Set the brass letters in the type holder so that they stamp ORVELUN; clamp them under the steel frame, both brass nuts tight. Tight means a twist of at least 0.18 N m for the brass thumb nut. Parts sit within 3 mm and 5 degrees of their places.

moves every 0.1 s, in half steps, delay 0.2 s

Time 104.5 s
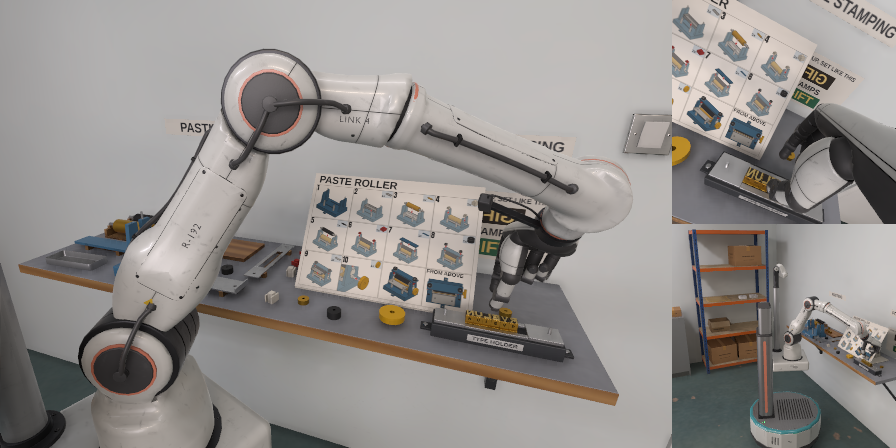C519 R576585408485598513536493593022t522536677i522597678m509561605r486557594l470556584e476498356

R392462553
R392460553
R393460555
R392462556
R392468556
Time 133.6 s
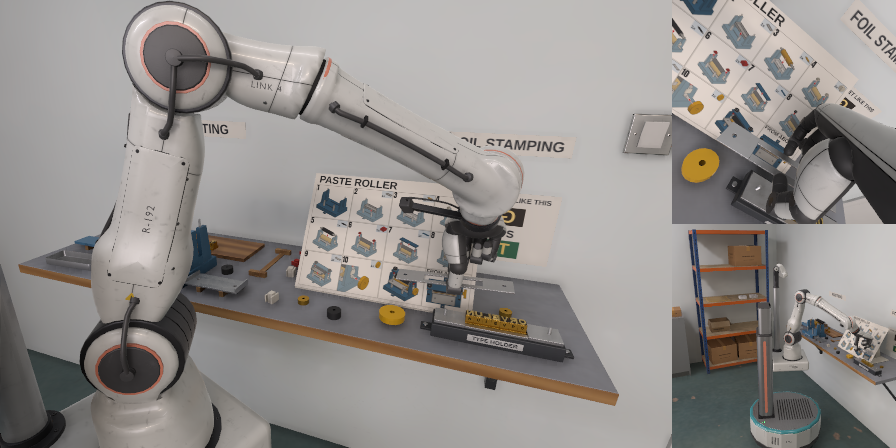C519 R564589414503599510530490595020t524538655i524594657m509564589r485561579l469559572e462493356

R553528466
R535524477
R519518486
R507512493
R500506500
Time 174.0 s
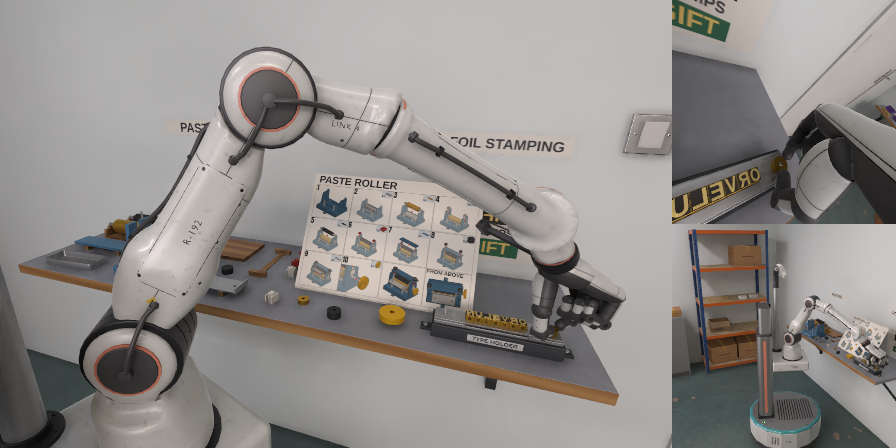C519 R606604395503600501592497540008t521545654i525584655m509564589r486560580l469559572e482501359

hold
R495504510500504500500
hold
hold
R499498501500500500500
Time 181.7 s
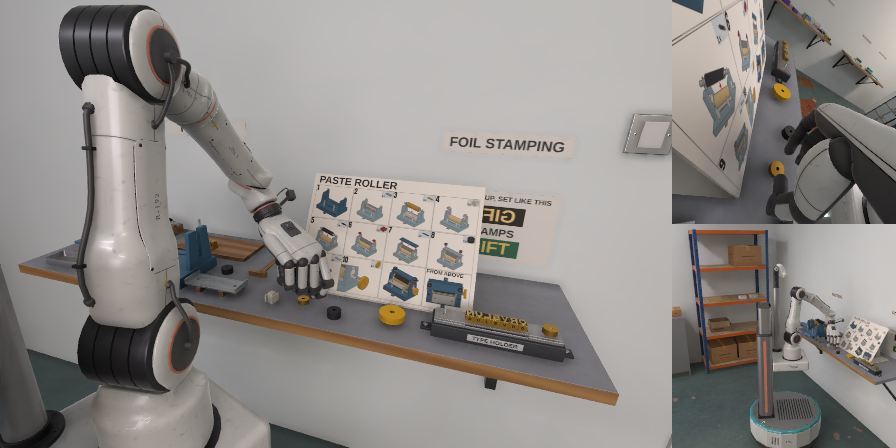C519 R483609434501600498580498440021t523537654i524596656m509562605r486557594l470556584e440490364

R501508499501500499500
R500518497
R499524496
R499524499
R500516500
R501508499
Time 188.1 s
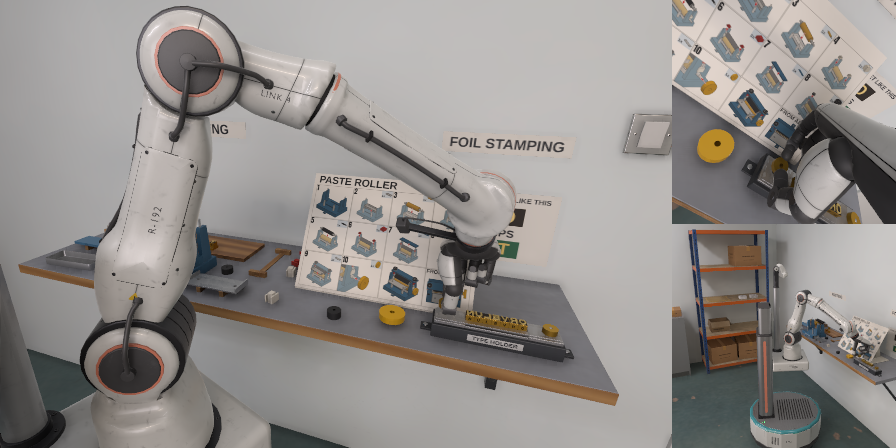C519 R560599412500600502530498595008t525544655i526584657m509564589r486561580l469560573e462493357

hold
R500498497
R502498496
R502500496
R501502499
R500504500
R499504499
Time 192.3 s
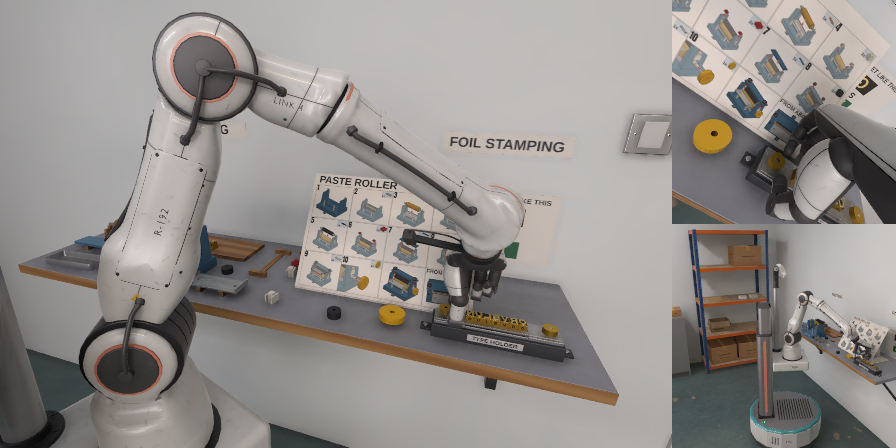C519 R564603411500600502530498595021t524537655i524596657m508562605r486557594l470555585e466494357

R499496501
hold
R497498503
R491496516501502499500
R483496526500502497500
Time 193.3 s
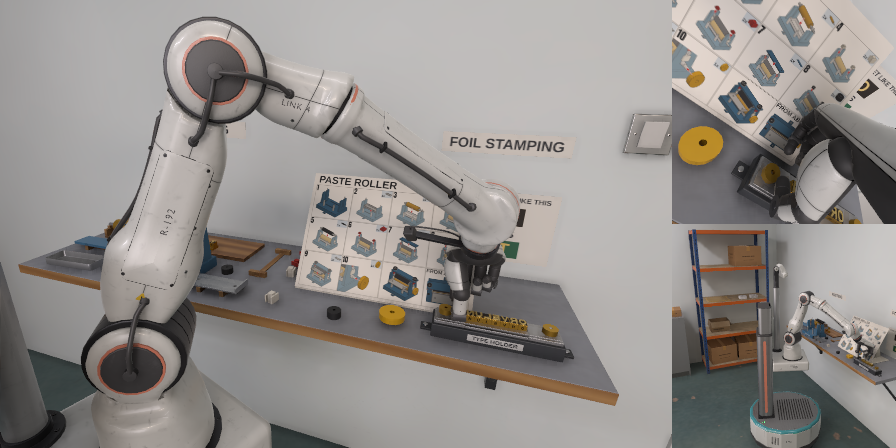C519 R564603415502600502531498595021t519536655i524596656m508562605r486557594l470555585e468495359

R471498518t507504499
R481498527t506507498
R490498528t503508498
R484498506t500508498
R479498479t498505498
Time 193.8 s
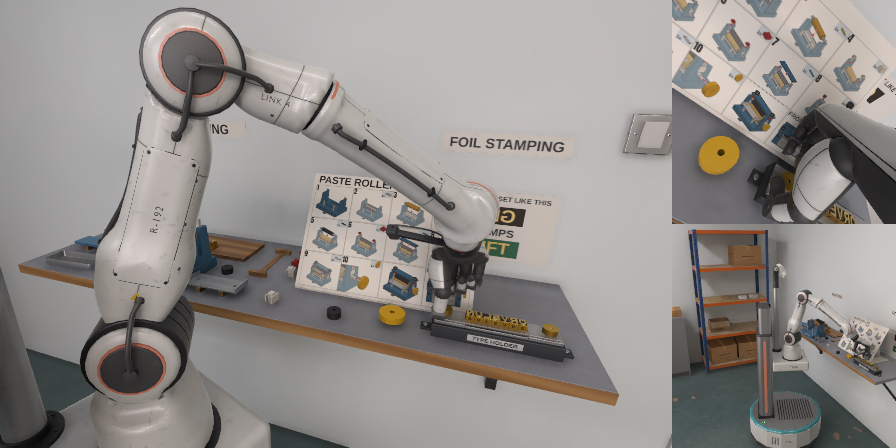C519 R557603418502600502531497595023t528534655i524596656m508562606r486557594l470555585e462493358

R504498453t497500500
R537498445t497497501
R559500479
R561500521
R533500540
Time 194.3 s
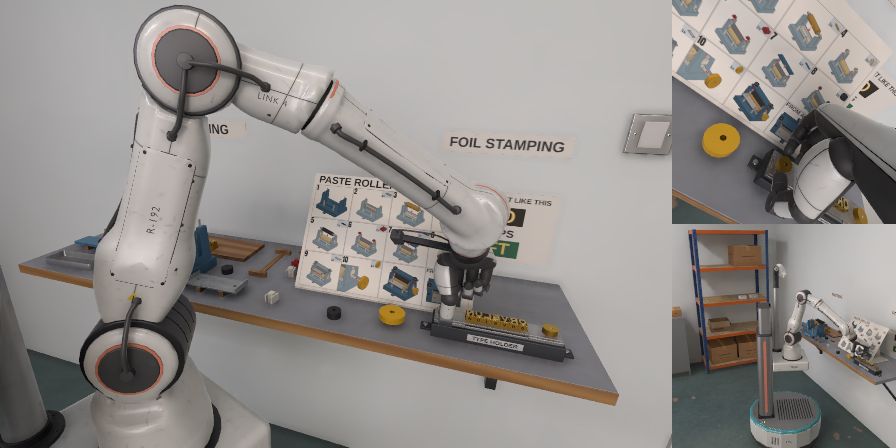C519 R560603410502600503531497595019t525538654i524596656m508562606r486557594l470555585e462493357

R498500534t499499500
R481498512
R476498492
R471498488t504501500
R465500494t506500501
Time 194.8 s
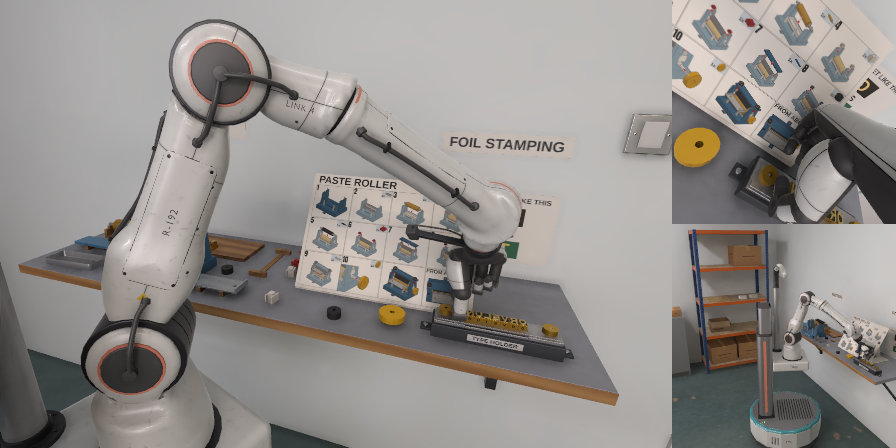C519 R565603416501600502531498595021t520537654i524596656m508562606r486557594l470555585e469495359

R463500506t508502500
R468500518t508504500
R480500529t506506499
R488500529t503508499
R483500507
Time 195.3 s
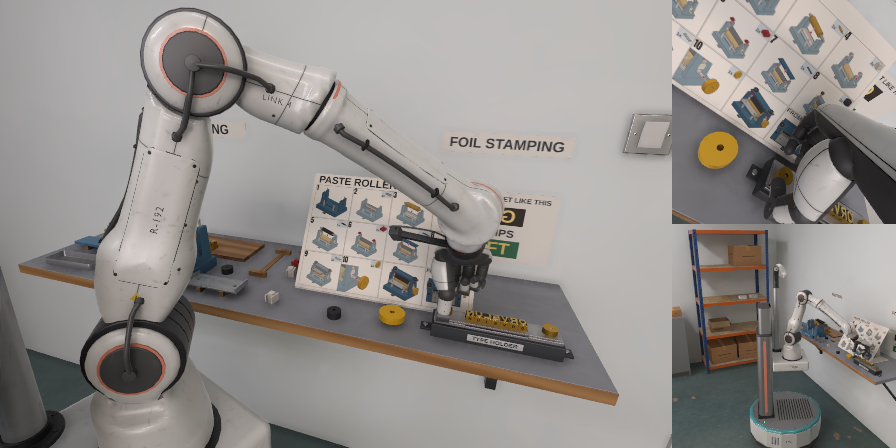C519 R558603416502600502531497595025t526532656i524596656m508562606r486557594l470555585e463493358

R479498479t498506498
R504498453t497501499
R539498447t497498500
R559500479t497496501
R560500522
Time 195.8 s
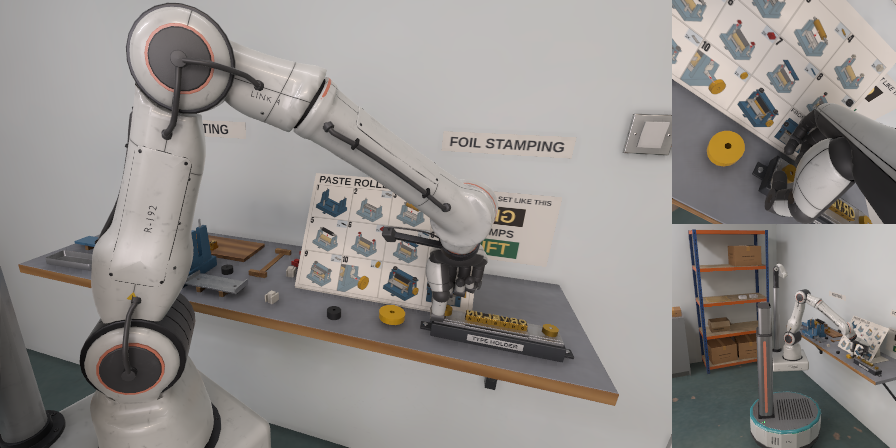C519 R557603412502600502531497595017t526540654i524596656m508562606r486557594l470555585e460492357

R533500540
R498498534
R481496512
R476498492
R470500487t504501499
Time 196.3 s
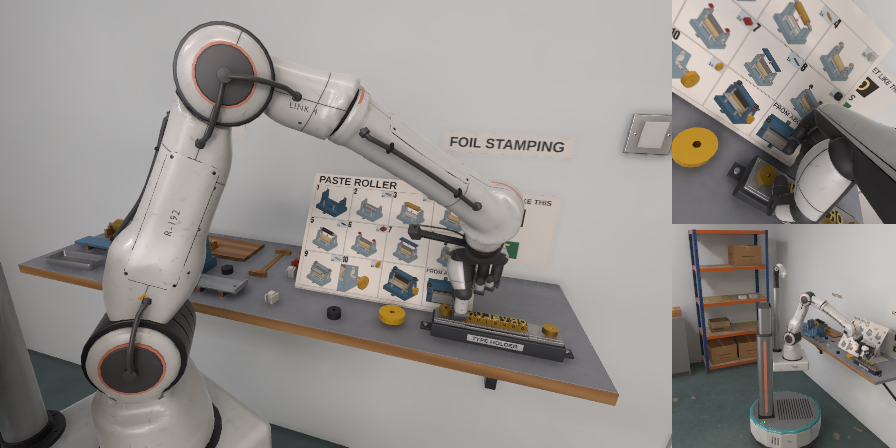C519 R566603416501600502531498595022t521536655i524596656m508562606r486557594l470555585e470495359

R466500492t506501500
R475500499t508502500
Rt508504500
Rt506505499
Rt504506499
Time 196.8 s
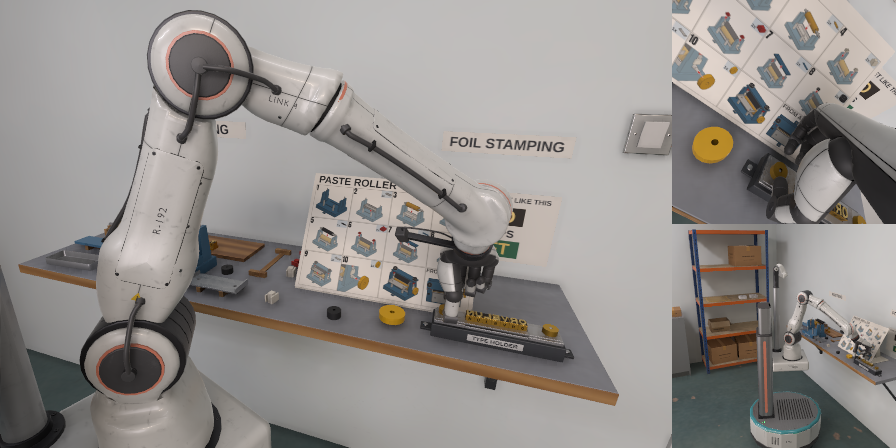C519 R561603414502600502531497595024t523534655i524596656m508562606r486557594l470555585e465494358

Rt503507499
R491500508t502507499
R482500516t501508499
R479500524
R485500532t501510498
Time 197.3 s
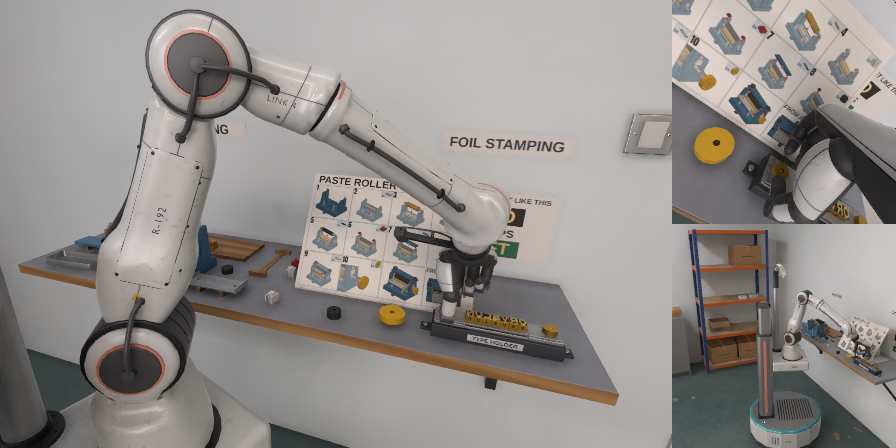C519 R560603414502600502531498595024t526534655i524596656m508562606r486557594l470555585e464493358

R489502523
R479500497t498508497
R486498469t497504498
R519498446t497497500
R549500456t498494502
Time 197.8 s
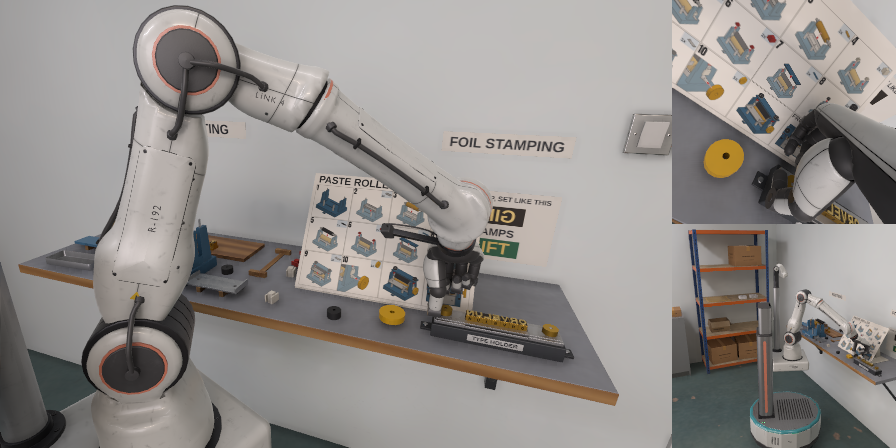C519 R555603417502600502531498595014t526543653i524596656m508562606r486557594l470555585e461492358

R564500499t499494502
R551500533
R515500541
R489498526
R479496503
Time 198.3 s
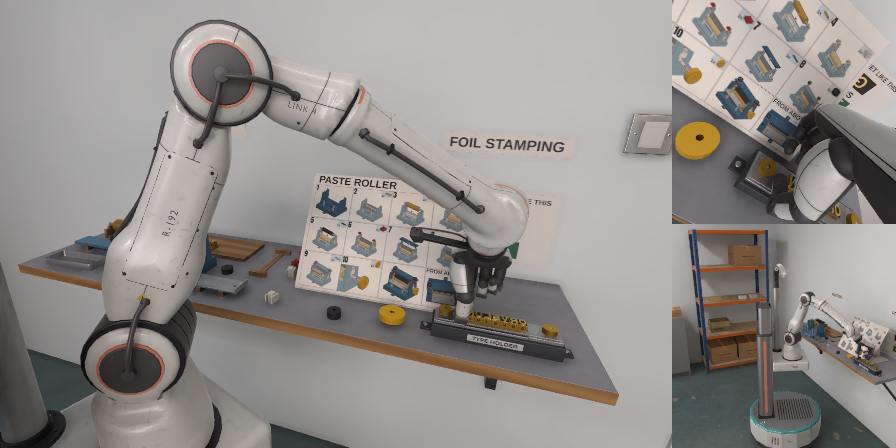C519 R567604416501600502531498595020t524537655i524596656m508562606r486557594l470555585e470496359

R474498489
R468500488t505501500
R465500499
R465500512t508502499
R475500523t506505499
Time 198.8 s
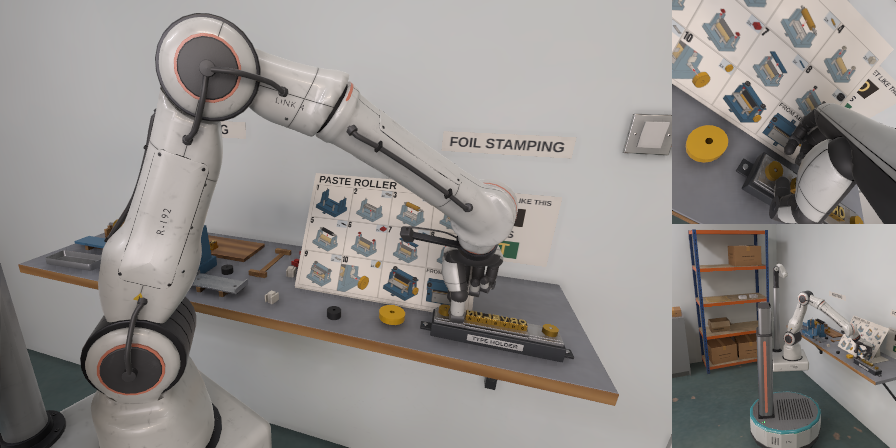C519 R562603414502600502530498595023t520534655i524596656m508562606r486557594l470555585e466494358

R484500530t505507499
R486500523
R479500497t500508498
R485500471t498505499
R517498447t497500500
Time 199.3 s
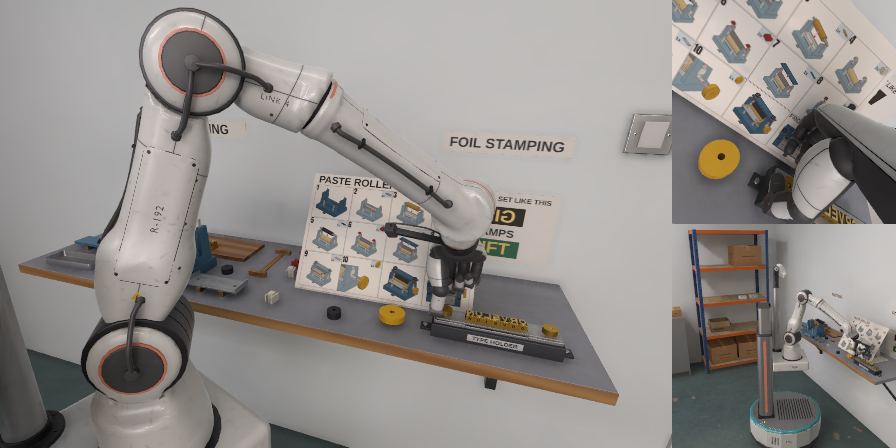C519 R556603418502600502531498595020t528538655i524596656m508562606r486557594l470555585e462493359

R549498456t497497501
R564500497
R551500533
R516500542t499499500
R489498526
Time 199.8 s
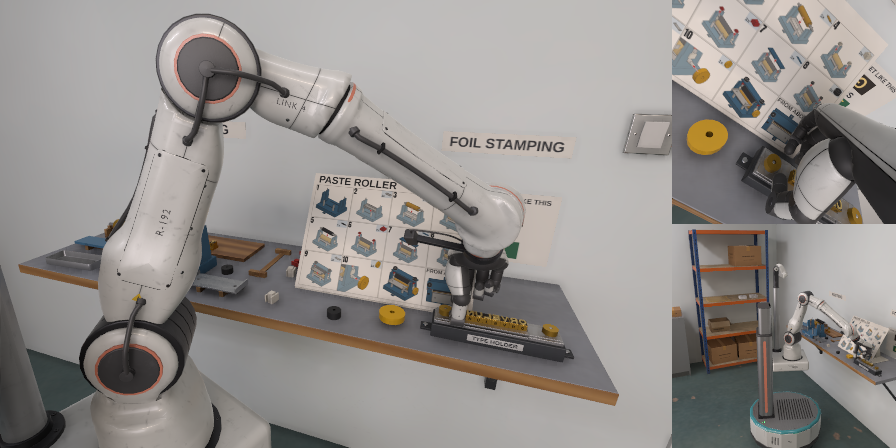C519 R566603412501600502531497595020t525538655i524596656m508562606r486557594l470555585e467494358

R479496500
R474498489
R469500490t504500500
R466502498t507500500
R467500511t508502500
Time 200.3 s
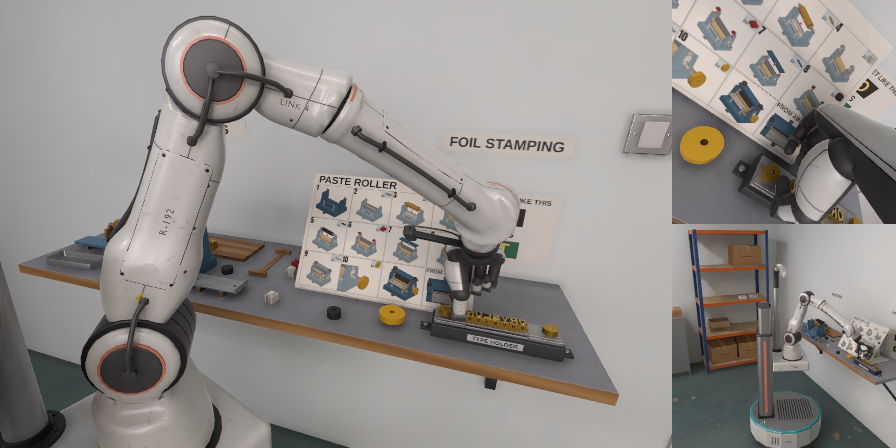C519 R564603414502600502531498595021t518537654i524596656m508562606r486557594l470555585e467495359

R475498523t507504499
R483500532t505506499
R486500523t503509498
R476500497t499508498
R485498471t498505499
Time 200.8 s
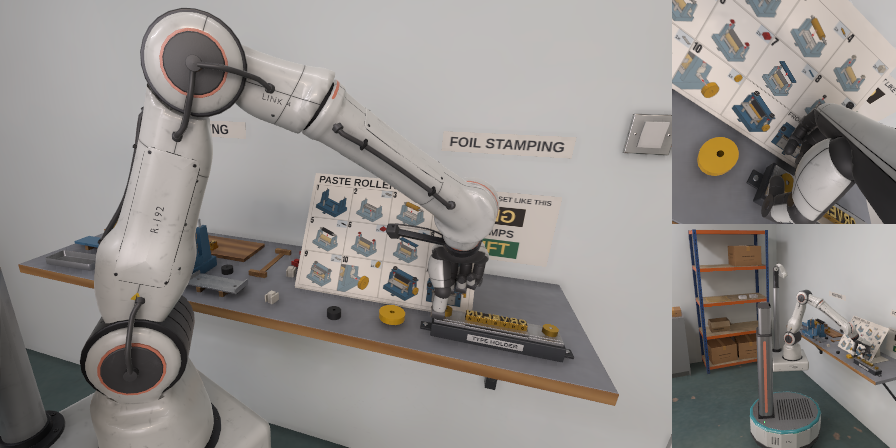C519 R557603418501600502531498595024t528534655i524596656m508562606r486557594l470555585e463493358

R519498449t497500500
R549498456t497497501
R565500495
R552500531
R516500539
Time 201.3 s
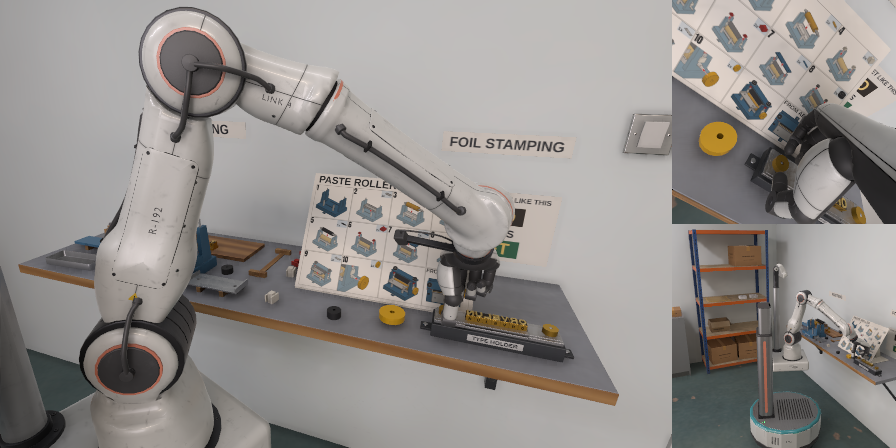C519 R562603410502600503531497595019t525538654i524596656m508562606r486557594l470555585e463493357

R489498526
R479498503
R475498490
R468500488
R468500494t507500500
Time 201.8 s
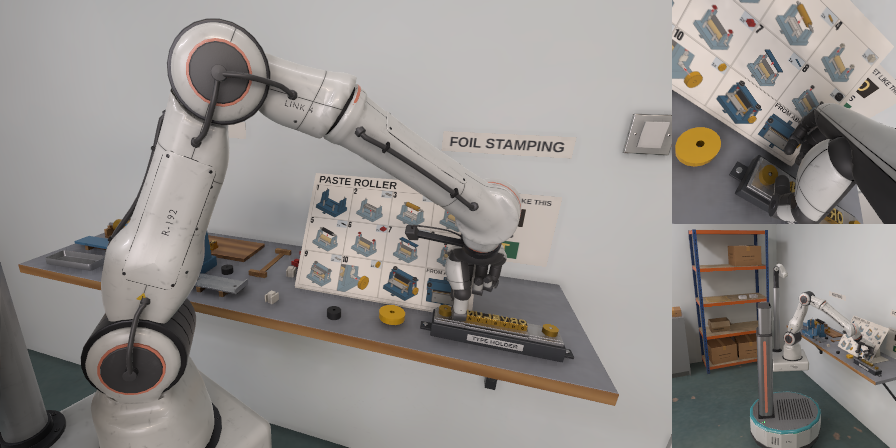C519 R565603415502600502531498595020t520537654i524596656m508562606r486557594l470555585e468495359

Rt508502500
Rt507503500
Rt505504500
Rt504505499
R496500504
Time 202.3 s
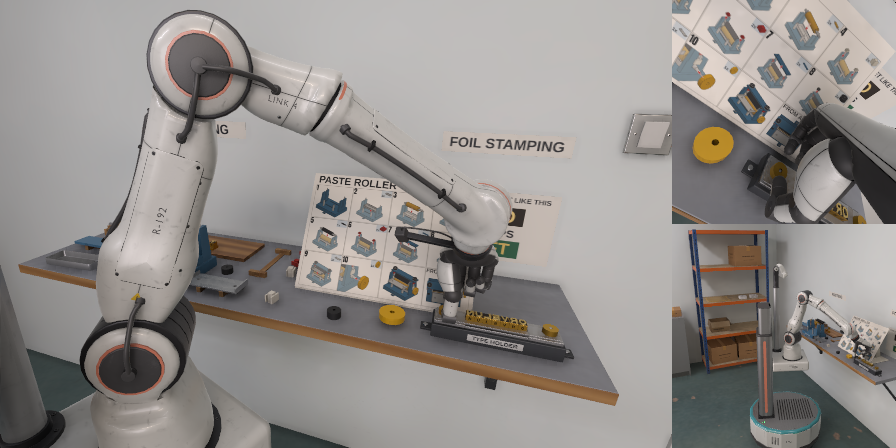C519 R561603414502600502531498595024t525534655i524596656m508562606r486557594l470555585e464494358

R488500511t501506499
R479500519t501507499
R481500527t501508499
R487502533t502510498
R485502516t499511498
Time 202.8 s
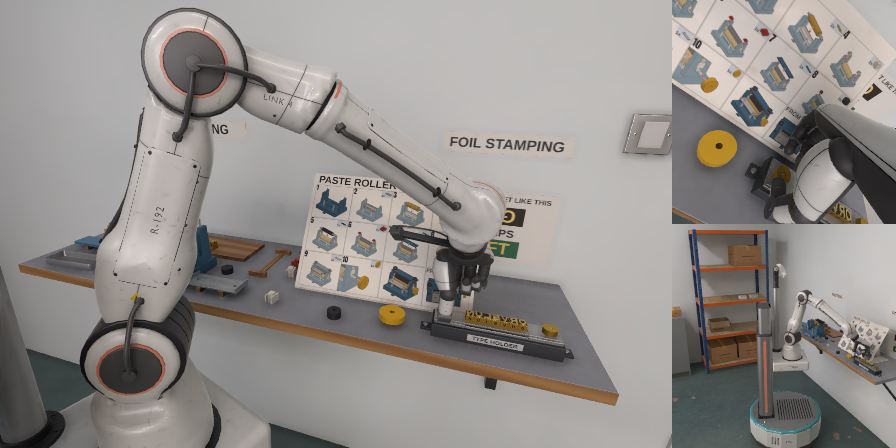C519 R558603415501600502531498595026t525532656i524596656m508562606r486557594l470555585e463493358

R475500487t497508498
R498498459t498502499
R533498444t498496500
R557500471t499494501
R563500514t499495501
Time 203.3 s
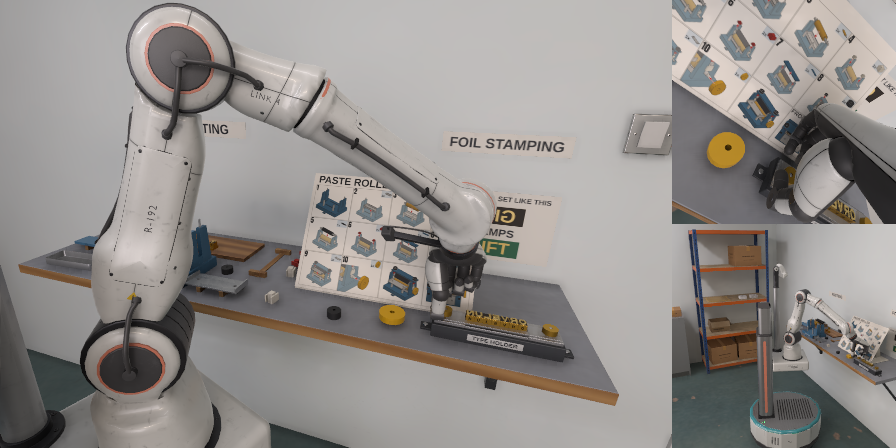C519 R558603411502600502531497595016t525542653i524596656m508562606r486557594l470555585e462493357

R537500539
R502500538
R483496517
R476496494
R471500488
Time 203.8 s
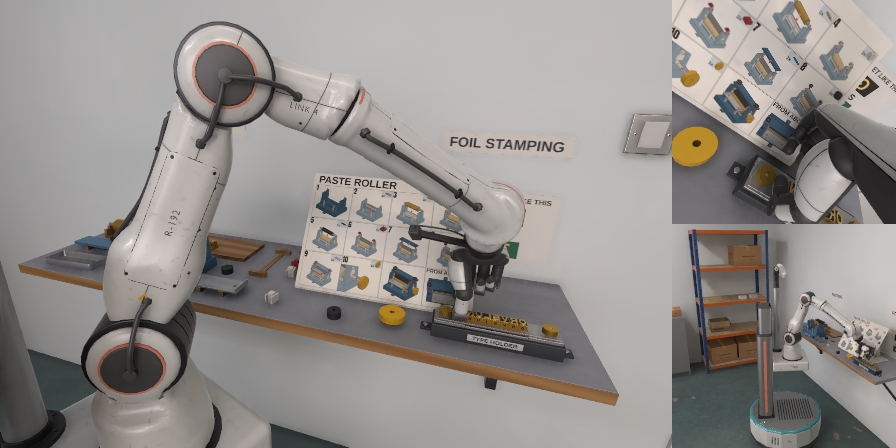C519 R566603416501600502531498595022t521536655i524596656m508562606r486557594l470555585e470496359

R466502492t505501501
R466502504t507501501
R466502516t509503500
R477500526
R485502532t506507499
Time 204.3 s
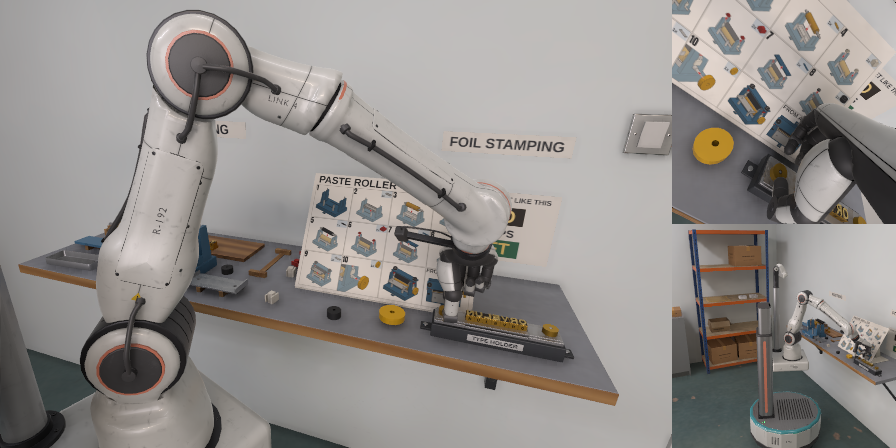C519 R560603414502600502531498595025t522533655i524596656m508562606r486557594l470555585e464494358

R484500515t502509498
R475500487t499507499
R495498459t497503499
R532498445t496498500
R558498472
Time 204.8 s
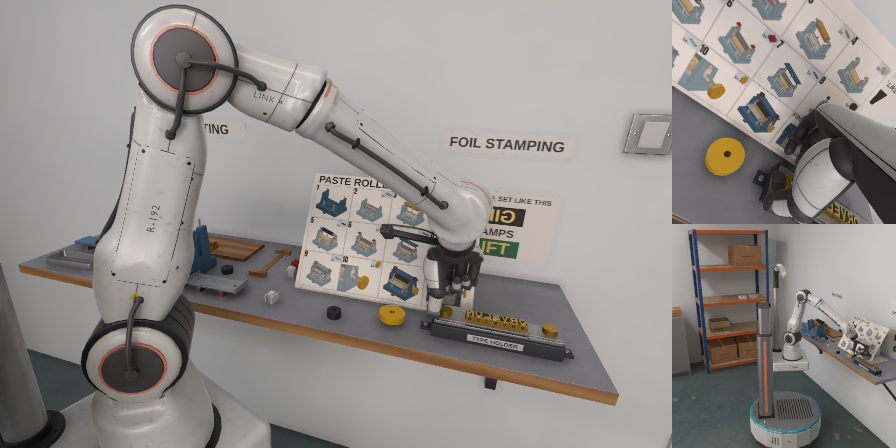C519 R555603416502600502531498595018t528540654i524596656m508562606r486557594l470555585e460492358

R564500512
R538500536
R502500538
R482498519
R479498495
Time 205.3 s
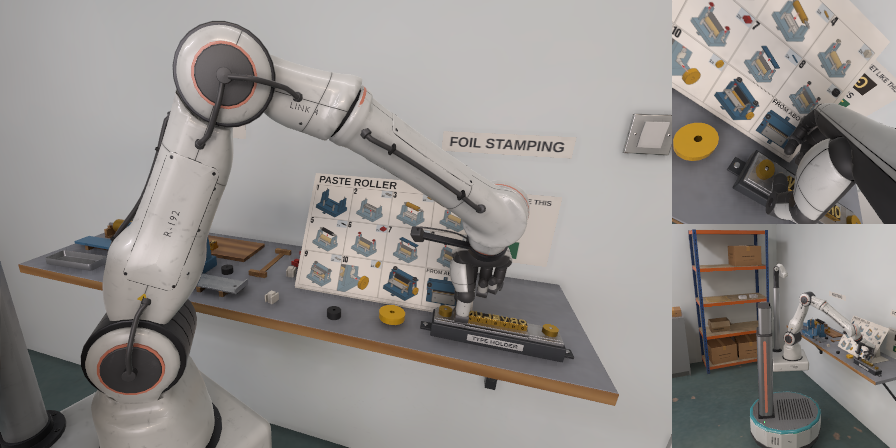C519 R567604415501600502531498595020t524538654i524596656m508562606r486557594l470555585e470496359

R472498487
R465500491t505499501
R463500504t508499501
R465502515t509501501
R476502527t508504500
